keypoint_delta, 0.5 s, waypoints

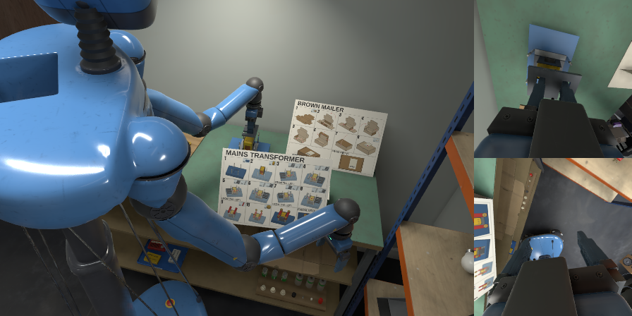R 344 955 628, 0 100 0, 38 0 -93, 94. L 102 915 1271, 0 100 -1, -21 -1 -98, 32. Base. Camera 1936, 3 65 76, 100 -4 0

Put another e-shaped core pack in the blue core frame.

R500500500 L581482493506500533494499471 B500500500
